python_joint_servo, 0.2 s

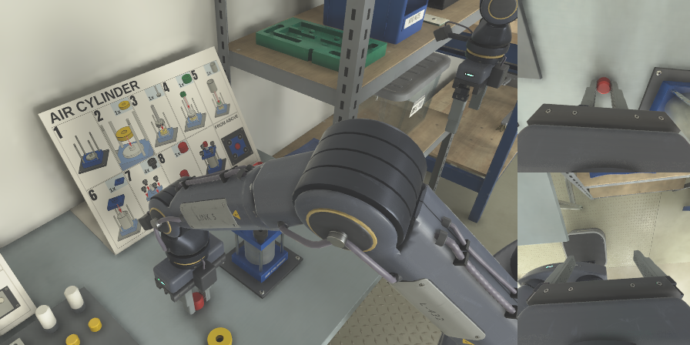R joints -33 -5 -20 111 -21 80 18, 329 -235 207, 0 0 -100, 0 -100 0, 110. L joints 11 37 -4 84 -21 56 -2, 520 339 17, 0 0 -100, 0 -100 0, 25. Torso joints 424. Base. Camera 141 588 650, 53 -58 -62, -74 -67 -1
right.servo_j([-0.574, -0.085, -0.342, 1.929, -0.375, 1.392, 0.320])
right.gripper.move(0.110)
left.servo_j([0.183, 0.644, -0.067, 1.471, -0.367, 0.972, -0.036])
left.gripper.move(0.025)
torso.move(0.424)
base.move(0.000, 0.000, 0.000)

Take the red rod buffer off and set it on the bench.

left.servo_j([0.185, 0.649, -0.068, 1.473, -0.368, 0.966, -0.035])
left.gripper.move(0.040)
